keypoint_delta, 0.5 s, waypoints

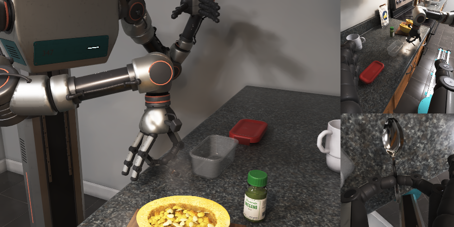R -18 403 794, 6 99 -12, -84 -2 -54, 0, tips 0 -11 128, 23 85 141, 0 6 130, -23 86 142. L 89 79 1301, 5 29 -95, -100 5 -4, 126, tips 0 76 145, 23 -74 147, 0 -74 147, -23 -74 147. Base. Camera 1365, 0 32 95, 100 -1 0

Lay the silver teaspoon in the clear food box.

R537455505498500540493503550t500503499i500497502m500496498r500497501 L500500500 B500500500
